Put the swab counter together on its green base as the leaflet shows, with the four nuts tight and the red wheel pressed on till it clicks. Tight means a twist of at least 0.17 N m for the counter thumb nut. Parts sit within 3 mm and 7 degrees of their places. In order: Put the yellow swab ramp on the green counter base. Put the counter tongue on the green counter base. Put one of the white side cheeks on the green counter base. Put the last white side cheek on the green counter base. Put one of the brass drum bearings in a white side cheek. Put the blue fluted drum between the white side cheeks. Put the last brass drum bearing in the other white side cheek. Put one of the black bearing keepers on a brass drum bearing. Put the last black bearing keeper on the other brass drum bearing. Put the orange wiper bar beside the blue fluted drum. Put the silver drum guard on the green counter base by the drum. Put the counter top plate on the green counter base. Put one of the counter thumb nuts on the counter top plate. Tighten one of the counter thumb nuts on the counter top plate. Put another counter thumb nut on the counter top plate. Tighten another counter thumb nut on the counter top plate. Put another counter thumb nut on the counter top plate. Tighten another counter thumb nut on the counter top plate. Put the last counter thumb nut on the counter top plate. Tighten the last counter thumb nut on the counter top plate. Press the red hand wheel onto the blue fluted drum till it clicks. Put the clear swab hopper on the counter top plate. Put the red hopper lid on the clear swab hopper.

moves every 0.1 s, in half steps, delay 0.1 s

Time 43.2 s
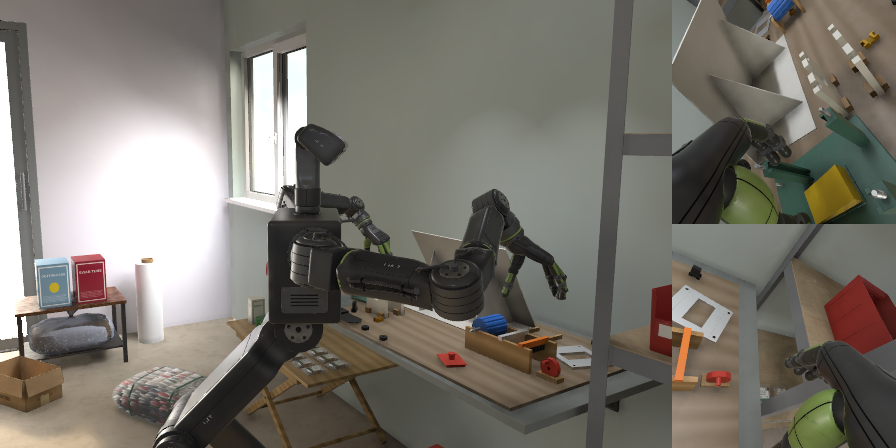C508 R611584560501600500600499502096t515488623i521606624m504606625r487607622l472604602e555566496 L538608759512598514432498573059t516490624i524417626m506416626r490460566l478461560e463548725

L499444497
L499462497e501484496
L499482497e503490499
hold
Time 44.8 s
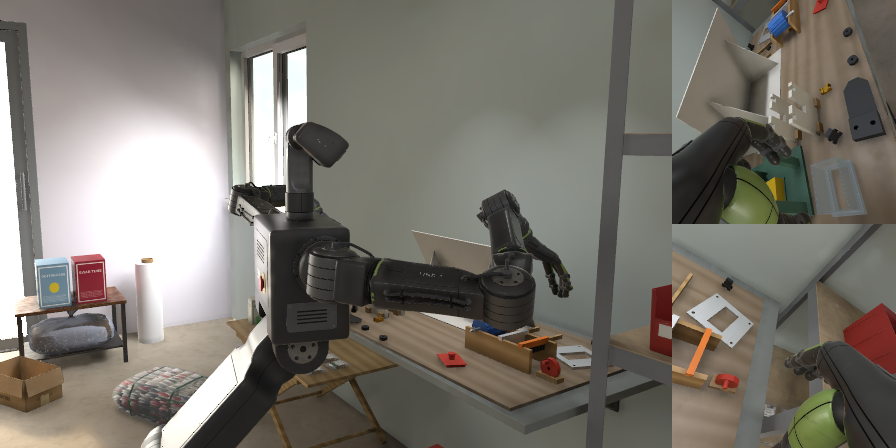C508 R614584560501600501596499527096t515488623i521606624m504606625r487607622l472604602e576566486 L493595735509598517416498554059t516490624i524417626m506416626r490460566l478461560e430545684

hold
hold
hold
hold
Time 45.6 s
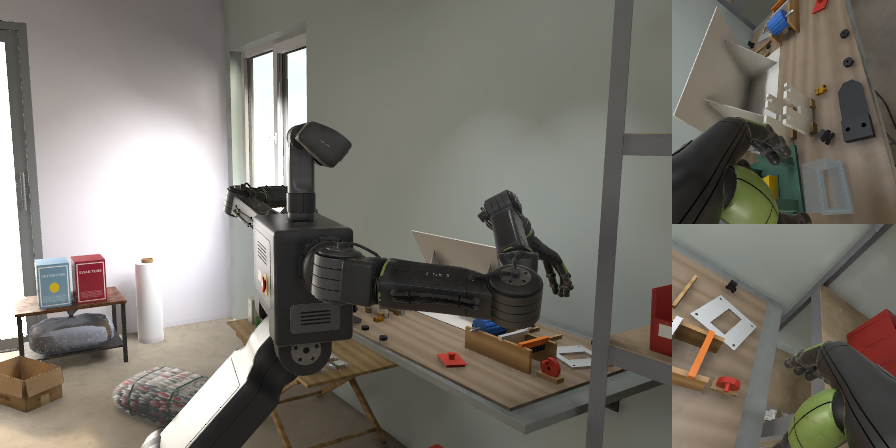C508 R615584561501600500596499529096t515488623i521606624m504606625r487607622l472604602e577566485 L491596734508598517415498553059t516490624i524417626m506416626r490460566l478461560e428545681

hold
hold
Le496516501
Le495526502
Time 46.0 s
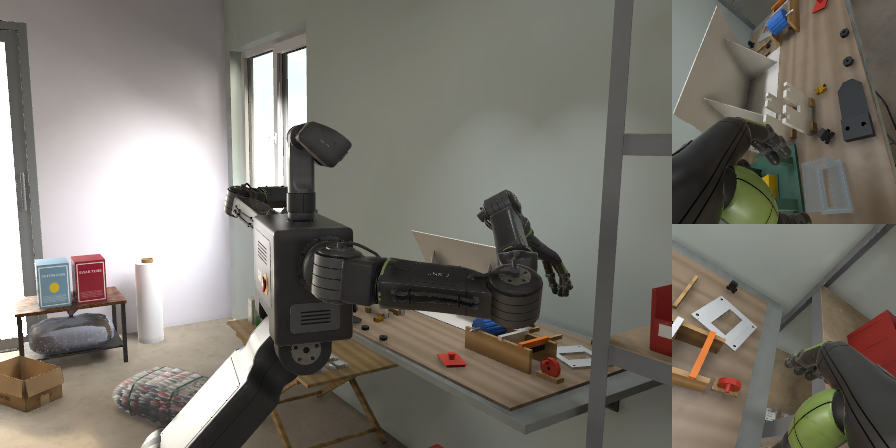C508 R615584562501600500596499529096t515488623i521606624m504606625r487607622l472604602e577566485 L491596735508598517415498553059t516490624i524417626m506416626r490460566l478461560e428545681

Le498530506
Le500528506
L499496497t499500500i500499500m500499500e499526504
L502500494500488500500e488516493
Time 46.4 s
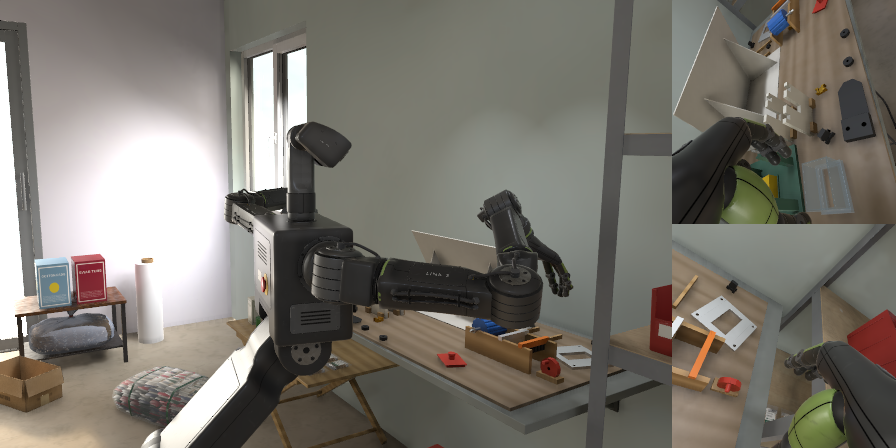C508 R615584562501600500596499529096t515488623i521606624m504606625r487607622l472604602e577566485 L491596735508598517415498553059t516490624i524417626m506416626r490460566l478461560e427551682

L505506487499470502500
L507510481499452502500
L509516476497442501500
L509518476497436501500
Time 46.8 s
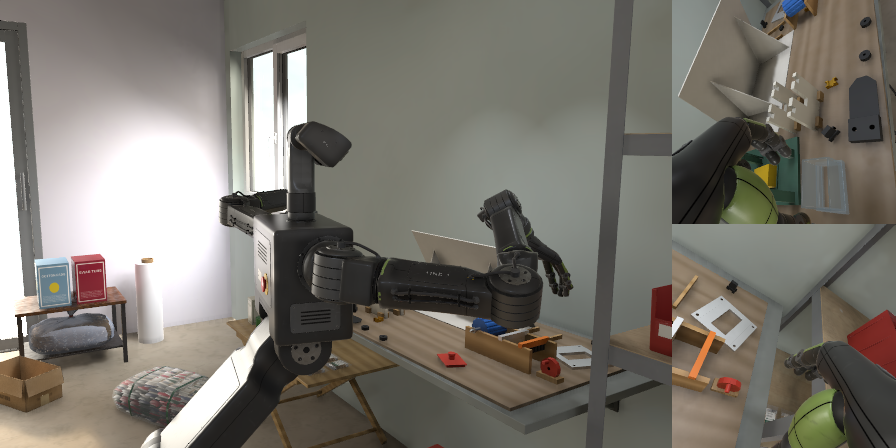C508 R615584562501600500596499529096t515488623i521606624m504606625r487607622l472604602e577566485 L492598733504598518406498534060t515490624i524416626m506415626r490460566l478461560e422551678

L511518476497436503500
L511518476497434503500
L511518476497434501500
L510518478497436501500
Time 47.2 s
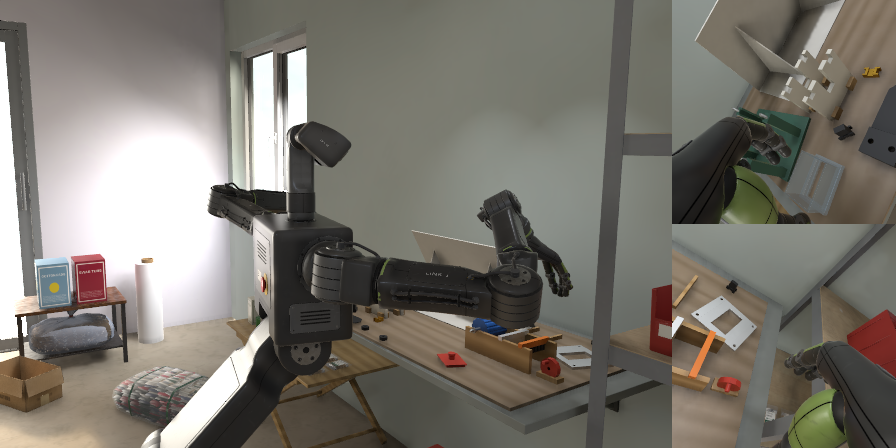C508 R614584561501600500596499529096t515488623i521606624m504606625r487607622l472604602e577566485 L493602728495599516401496488060t515490624i524416626m506415626r490460566l478461560e417542671

L509516480497440501500
L507516481498442499500e557408491
L506514483498446499500e561420495
L509514482497448501500e539462503
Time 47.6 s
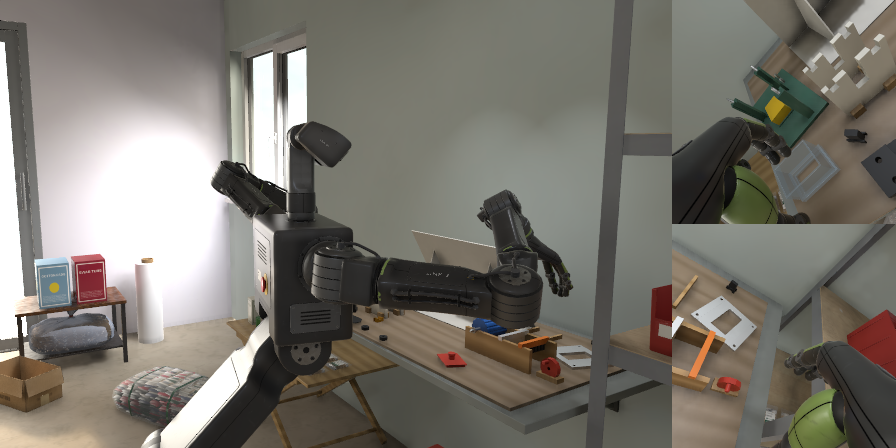C508 R614584561501600500596499529096t515488623i521606624m504606625r487607622l472604602e577566485 L495606724488599511415496447060t515490624i524416626m506415626r490460566l478461560e424524668

L509514482498444499500e516502514
L507516481499438497500e509518522
L507514479501436498500e513522528
L508516477501434498500
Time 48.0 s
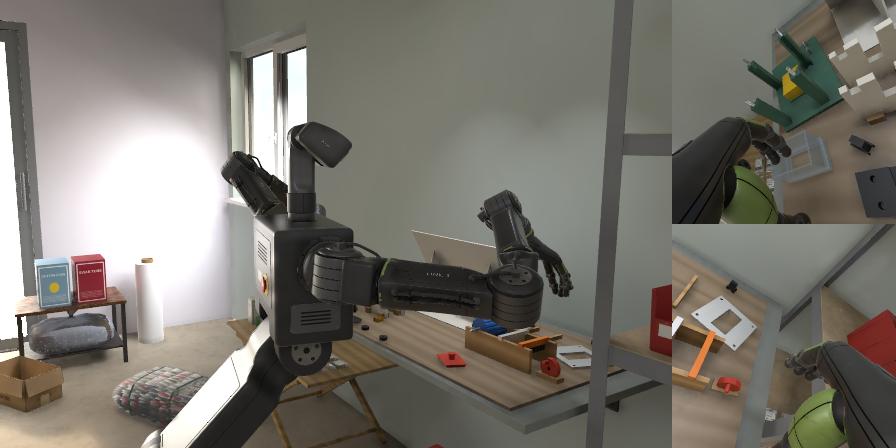C508 R615584562501600500596499529096t515488623i521606624m504606625r487607622l472604602e577566485 L497610720486599504443495418060t515490624i524416626m506415626r490460566l478461560e430521670

L508516477498434499500
L508516477498434499500
L508516477498434499500
L506518477498436499500
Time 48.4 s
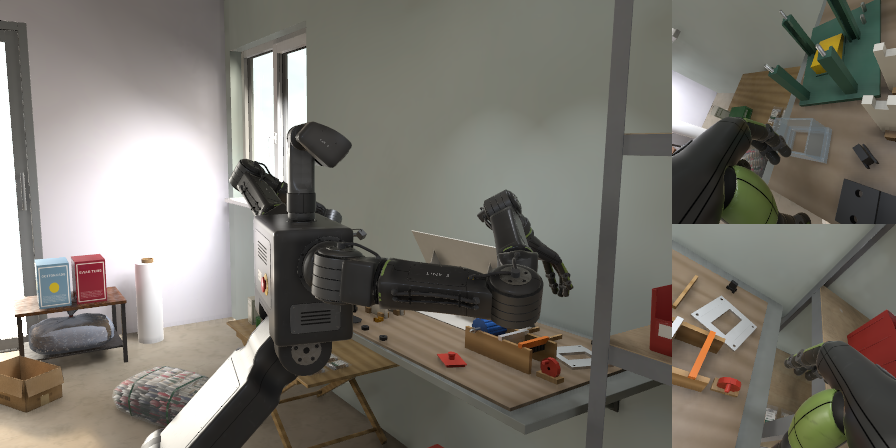C508 R615584562501600500596499529096t515488623i521606624m504606625r487607622l472604602e577566485 L499614715487599497488495401060t515490624i524416626m506415626r490460566l478461560e436527678

L506518477498436499500
L506516477498436499500
L505512481498446499500
L504510484498460499500e523530519
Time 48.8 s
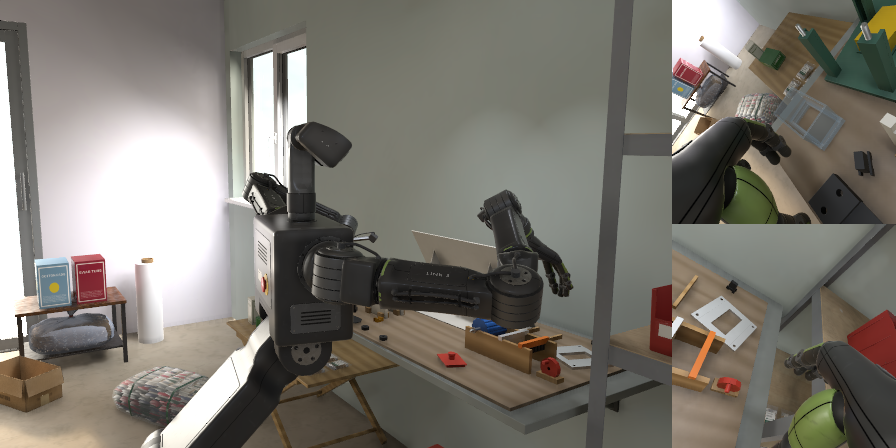C508 R615584562501600500596499529096t515488623i521606624m504606625r487607622l472604602e577566485 L501618710492599490535494406060t515490624i524416626m506415626r490460566l478461560e443538686

L500504489500478500500e514514509
L500500494500492500500
hold
hold
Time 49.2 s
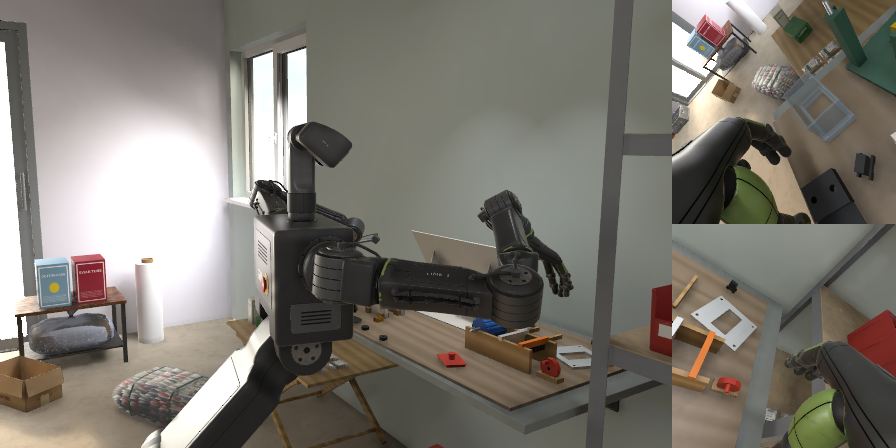C508 R615584562501600500596499529096t515488623i521606624m504606625r487607622l472604602e577566485 L502620708495599489552493415060t515490624i524416626m506415626r490460566l478461560e446542689

L500516494
L503536491
L504550489500502500500
L503554491
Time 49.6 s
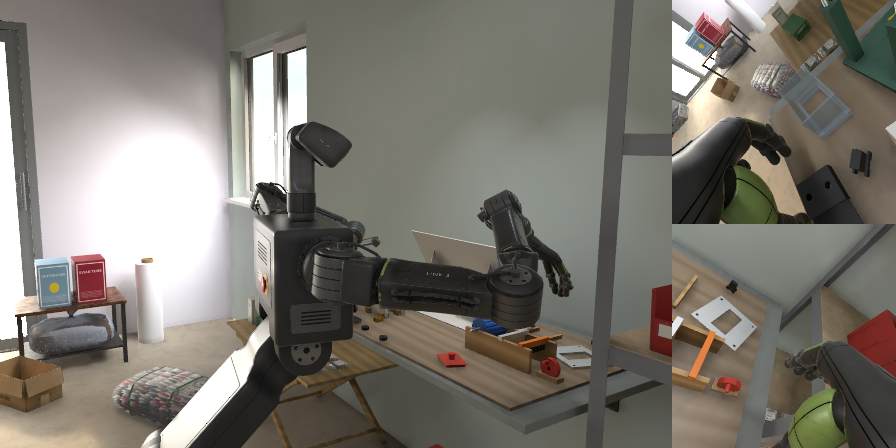C508 R615584561501600500596499529096t515488623i521606624m504606625r487607622l472604602e577566485 L502624707495599488552493415060t515490624i524416626m506415626r490460566l478461560e447545690

L503552492
L501544496
L499532496
L499522497
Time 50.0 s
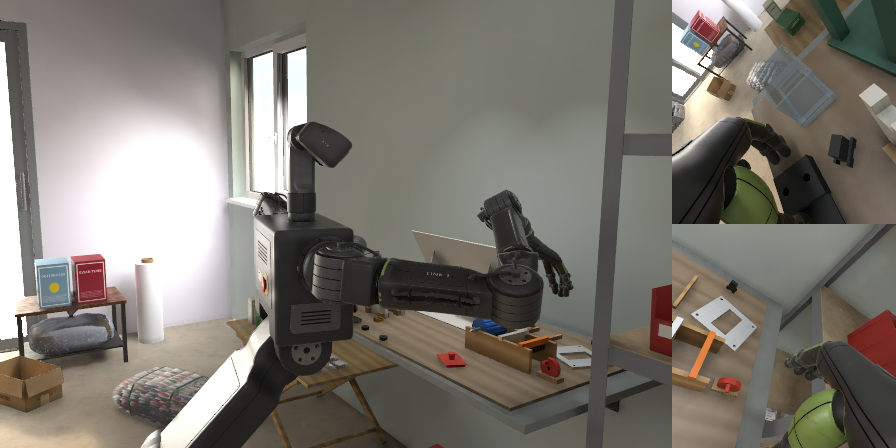C508 R615584562501600500596499529096t515488623i521606624m504606625r487607622l472604602e577566485 L503635706495599488551493415060t515490624i524416626m506415626r490460566l478461560e449553692

hold
hold
L499500497t500495500i500505500m500505500
hold
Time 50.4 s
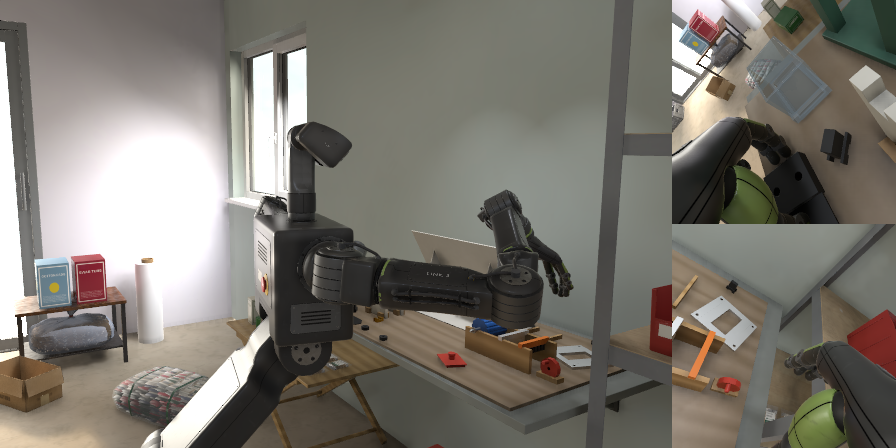C508 R615584561501600500596499529096t515488623i521606624m504606625r487607622l472604602e577566485 L503638706495599488551493415060t515490624i524416626m506415626r490460566l478461560e450555693

Lm500505500
Lt500495500i500505500m500505500
Li500505500m500506500
Li500505500m500506500
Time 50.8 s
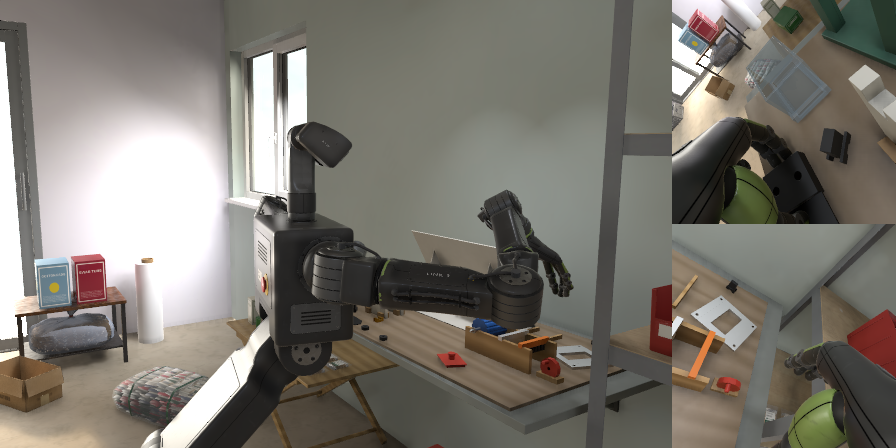C508 R615584561501600500596499529096t515488623i521606624m504606625r487607622l472604602e577566485 L503638706495599488551493415052t514488624i524421626m506421626r490460566l478461560e450555693

Lt501499500i500501500m500501500
Lt502483498i499507499m500507498r500500499l501500499
Lt503467493i498515497m500515495r500500497l501500497
Lt504456487i498521495m499520493
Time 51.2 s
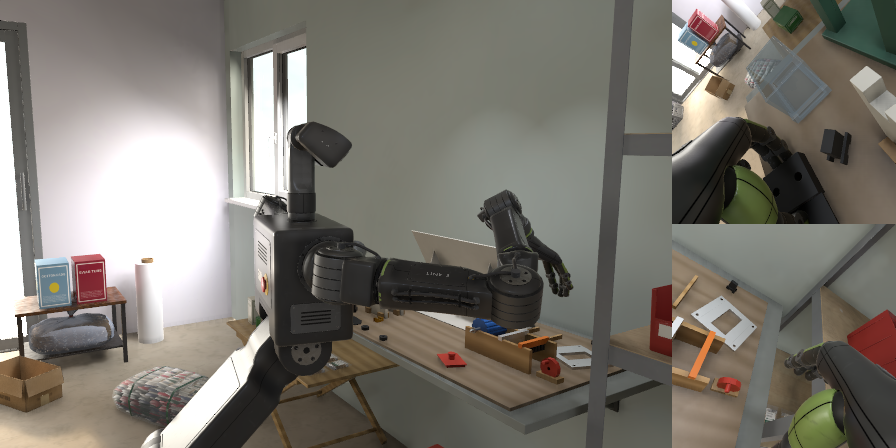C508 R615584562501600500596499529096t515488623i521606624m504606625r487607622l472604602e577566485 L503638706495599488551492415048t514487624i524424626m506424626r490460566l478461559e450554693

Lt504462488m499519493r500500497
Lt505459486i498524494m499523492r500500497l501500498
Li498524493l501500498
Lr500500497l500500498
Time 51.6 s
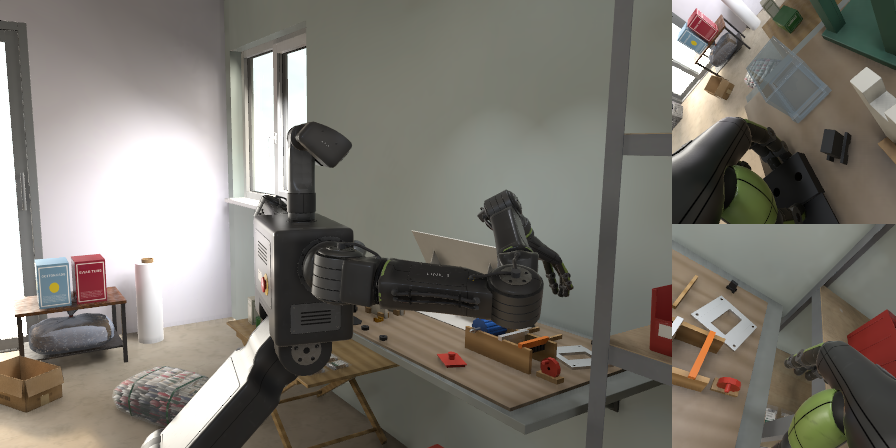C508 R615584561501600500596499529096t515488623i521606624m504606625r487607622l472604602e577566485 L503638706495599488551492415040t514482624i523426625m506426625r490460562l479461556e450554692

Lt505459485r500500497l500500498
hold
Li498522494r500499498l500499498
hold
hold
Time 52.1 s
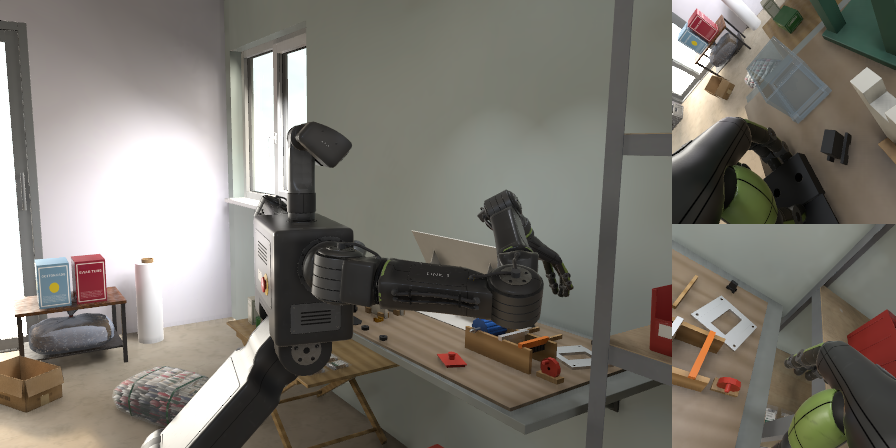C508 R615584561501600500596499529096t515488623i521606624m504606625r487607622l472604602e577566485 L503638706495599488551492415040t514482624i524427625m506427626r490460558l479460553e450554692

Lr500499498l500499499
hold
hold
Lr499498499l500499499
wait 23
R489494483500502500500
R477488462500506500500
